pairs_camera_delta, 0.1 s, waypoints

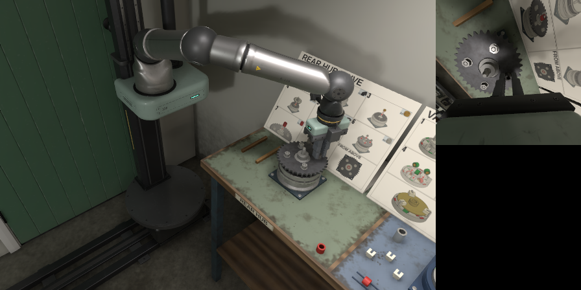R 298 24 968, 0 76 64, 94 -21 25, 13. Base. Camera 1559, 1 -76 -65

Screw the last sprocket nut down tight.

position x=+0 y=+0 z=+1 rotation rx=-0.2 ry=+30.3 rz=+25.6 grip=-6 | base forward=+0 left=+0 turn_left=+0.0
